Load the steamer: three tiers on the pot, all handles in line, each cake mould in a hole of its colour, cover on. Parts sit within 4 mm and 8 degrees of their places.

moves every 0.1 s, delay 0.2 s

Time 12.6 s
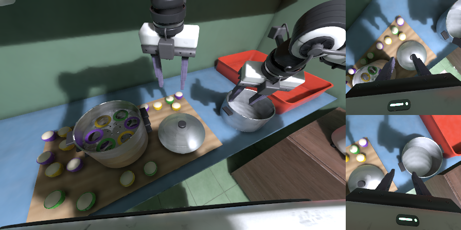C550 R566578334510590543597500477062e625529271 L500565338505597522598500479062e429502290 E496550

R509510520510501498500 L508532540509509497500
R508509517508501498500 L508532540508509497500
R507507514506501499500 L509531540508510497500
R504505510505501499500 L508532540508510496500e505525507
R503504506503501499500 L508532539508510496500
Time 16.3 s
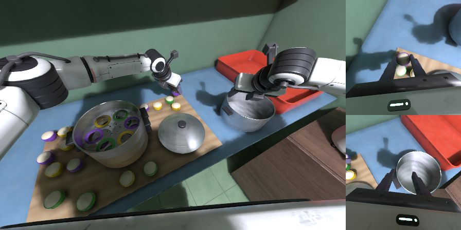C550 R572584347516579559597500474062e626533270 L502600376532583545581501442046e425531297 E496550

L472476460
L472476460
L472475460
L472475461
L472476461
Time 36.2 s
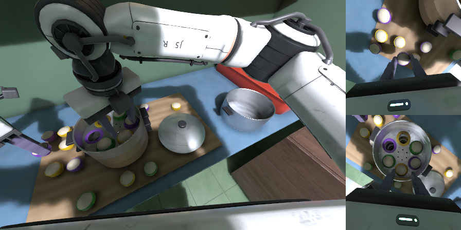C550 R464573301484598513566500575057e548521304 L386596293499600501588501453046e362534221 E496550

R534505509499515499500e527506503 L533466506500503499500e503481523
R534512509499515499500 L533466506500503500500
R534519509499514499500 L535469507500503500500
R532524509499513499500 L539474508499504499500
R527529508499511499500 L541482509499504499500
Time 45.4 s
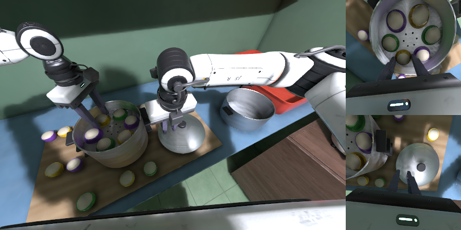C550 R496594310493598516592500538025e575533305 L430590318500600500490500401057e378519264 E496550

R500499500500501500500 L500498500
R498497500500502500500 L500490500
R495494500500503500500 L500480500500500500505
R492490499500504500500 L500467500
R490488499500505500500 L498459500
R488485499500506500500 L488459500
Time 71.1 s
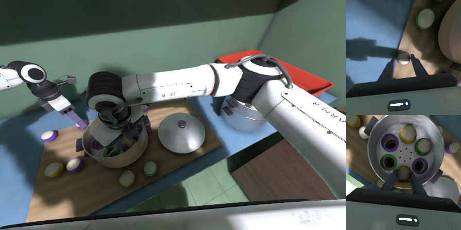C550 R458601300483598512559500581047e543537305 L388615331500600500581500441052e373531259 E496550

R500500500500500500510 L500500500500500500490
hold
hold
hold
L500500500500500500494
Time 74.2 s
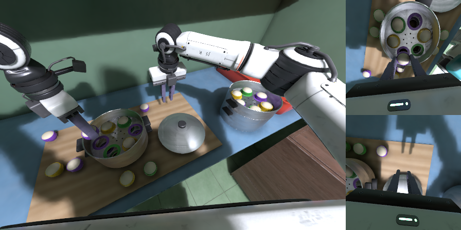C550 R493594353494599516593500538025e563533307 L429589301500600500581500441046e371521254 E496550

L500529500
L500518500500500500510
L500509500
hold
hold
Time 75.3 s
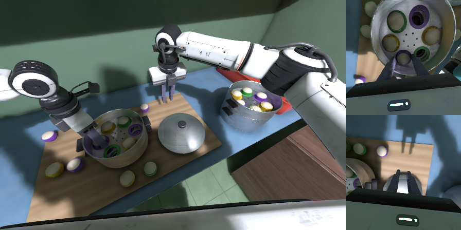C550 R493595353494599516593500538025e563533307 L429600301500600500581500441056e371524255 E496550

L496459497
L484466487
L470479477
L463496472
L463511472
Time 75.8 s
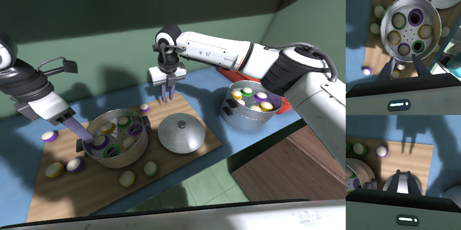C550 R493595353494599516593500538025e563533307 L422583296500600500581500441061e367522244 E496550

L470527477
L479537483
L486537489
L490531493
L494522496
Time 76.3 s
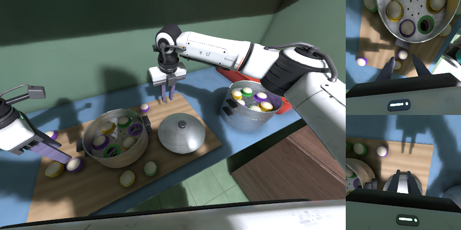C550 R493594353494599516593500538025e563533307 L408597285500600500581500441061e362533225 E496550

L498514498
L499506499
hold
L500500500
hold
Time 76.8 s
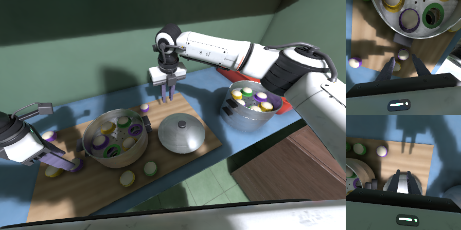C550 R493594353494599516593500538025e563533307 L406604283500600500581500441061e362535222 E496550

L500501500
L500507500
L500515500
L500520500
L500521500500500500490
L500518500
L500512500
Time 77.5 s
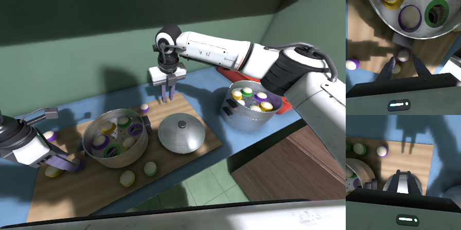C550 R493594353494599516593500538025e563533307 L406611283500600499581500441061e362535223 E496550

L500506500
hold
hold
L500500500500500500491
hold
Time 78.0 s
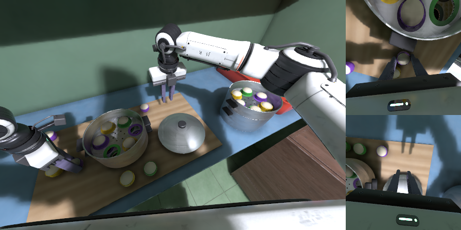C550 R493594353494599516593500538025e563533307 L406616283500600500581500441051e362536224 E496550

L500498500
L501490500
L501480501500500500494
L502469502
L504459502500500500500
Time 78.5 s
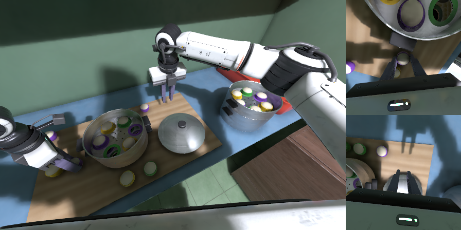C550 R493594353494599516593500538025e563533307 L406613283500600500581500441047e362535223 E496550

L506454503
L509454505
L517460511e504480525
L526469517
L534480522
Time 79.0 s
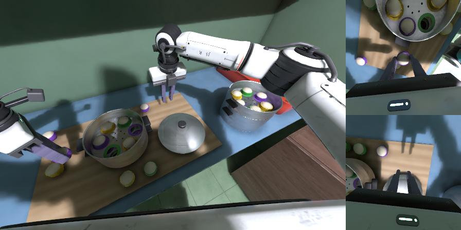C550 R493594353494599516593499538025e563533307 L410589286500600500581500441046e363530230 E496550

L541491524
L543497526
L543499526
L543500526e527483542
L542500526e529485539
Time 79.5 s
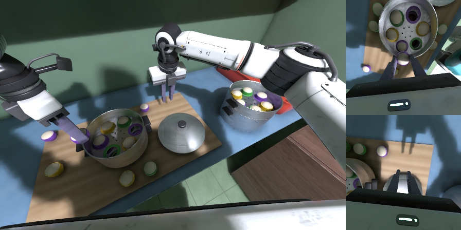C550 R493594353494599516593499538025e563533307 L430581298499600499581500441046e373517256 E496550

L541500526e530490536
L539501524e530493532
L533502521e526496525
L525503517e522498519
L517504511
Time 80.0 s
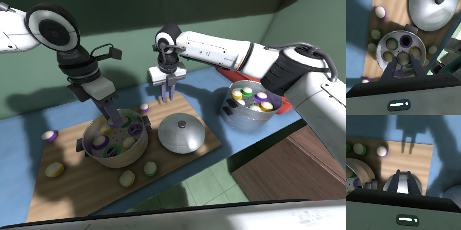C550 R493594353494599516593499538025e563533307 L453582312499600499581500441046e390511275 E496550

L510504506
L504503502
hold
L499500500
hold
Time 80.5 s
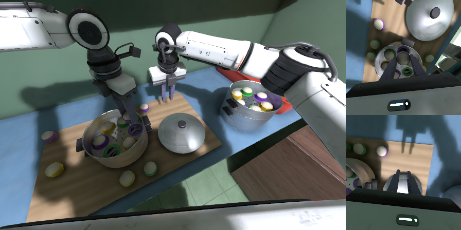C550 R493594353494599516593499538025e563533307 L460584316500600500581500441046e395511279 E496550

hold
hold
L500511500
L500524500
L500533500
L499535500
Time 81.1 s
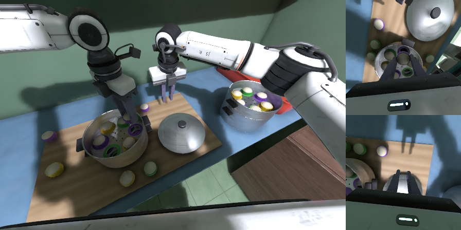C550 R493594353494599516593500538025e563533307 L459587316500600500581500441046e394514280 E496550

L500529500e500510503
L500519500501500500510
L500509500
hold
L500500500
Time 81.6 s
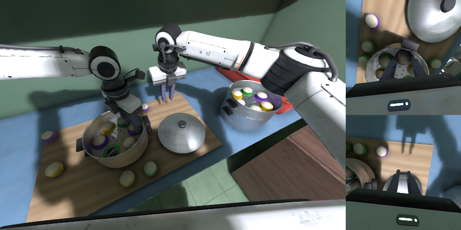C550 R493594353494599516593500538025e563533307 L459602316500600500581500441046e395519282 E496550

L500498500
L500489500
L500478499500500500505
L501466498
L504459494499499500500
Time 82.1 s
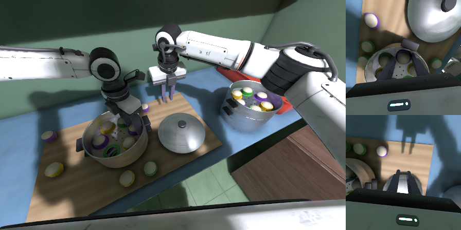C550 R493594353494599516593500538025e563533307 L459598316500600500581500441062e394517281 E496550

L511466480499497500500e502479494
L519479466500495500500
L523491458500494500500
L524500455499494500500
L524506455499494500500
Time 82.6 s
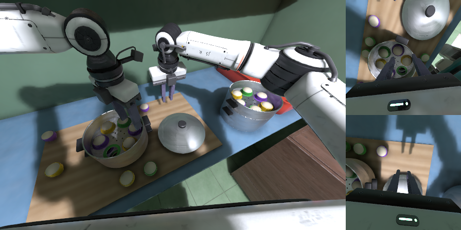C550 R493594353494599516593500538025e563533307 L465582305500600501584500446061e396508279 E496550

L524512457499494500500e517491508
L519524466499495500500
L513535476500497499500
L507537486500498499500
L503532493
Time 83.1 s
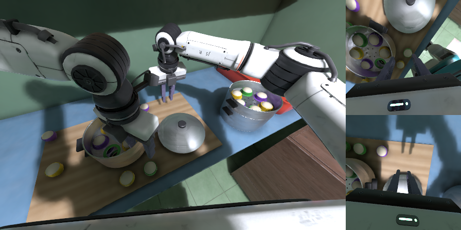C550 R493594353494599516593500538025e563533307 L477590284499600501589501455061e405506284 E496550

L502522497
L501514499
L500507500
L500502500
hold
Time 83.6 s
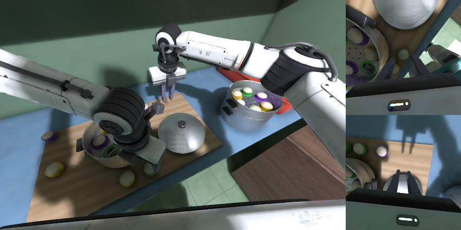C550 R493594353494599516593500538025e563533307 L479604280500600500590500456061e408512288 E496550

hold
L500507500
L500515500
L500521500e504509505
L500522500500500500490e504509505
L500517500e503508504
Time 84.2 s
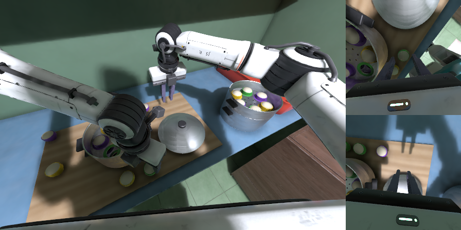C550 R493594353494599516593500538025e563533307 L479608280500600500590500456061e409515289 E496550

L500512500
L500506500
hold
hold
L500500500500500500490
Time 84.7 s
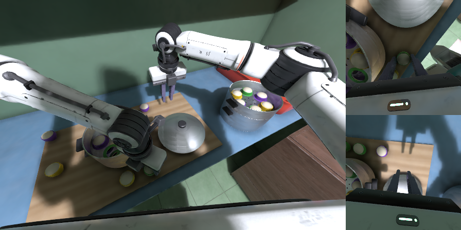C550 R493594353494599516593500538025e563533307 L479615280500600500590500456051e411518290 E496550

hold
hold
hold
L499494500500500500495
L499485501
L497472502500499500500
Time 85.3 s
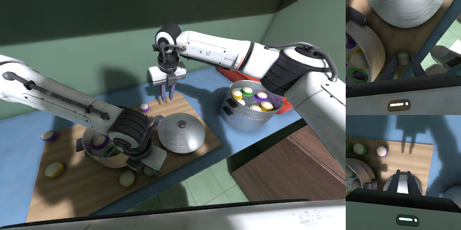C550 R493594353494599516593500538025e563533307 L479615280500600500590500456046e410517290 E496550

L493460502499498500500
L488453503499496500500
L484452504500495500500e477476476
L477457507500494500500e472481473
R500500500 L467466510499491501500
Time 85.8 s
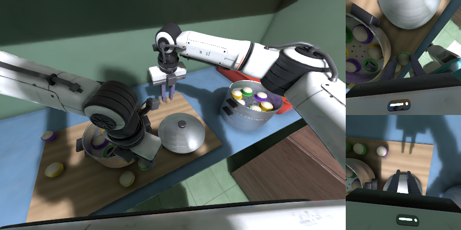C550 R493594353494599516593500538025e563533307 L475595282500600500592500460046e400506281 E496550

L458478513499488501500
L453489515500487500500
L456497514500488501500
L463501512500490501500
L473504509500492501500
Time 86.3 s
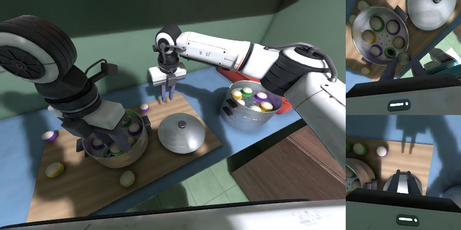C550 R493595353494599516593500538025e563533307 L456582287501600500597499477046e384507266 E496550

L483506506500495501500
L491504503500497501500
L497502501
Le501496499
hold
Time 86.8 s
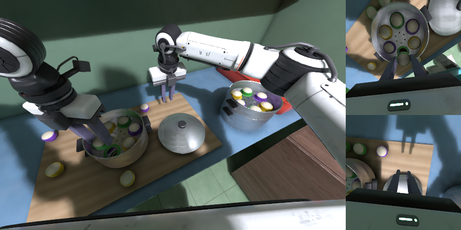C550 R493595353494599516593500538025e563533307 L443584292500600500600500490046e376513258 E496550

hold
hold
L500511500
L500523501
L500532501
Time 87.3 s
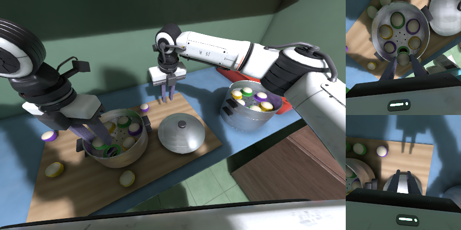C550 R493594353494599516593500538025e563533307 L443584292500600500600500490046e376512258 E496550

L500535500
L500529500501500500500
L500519500501500500511
L500509500
hold
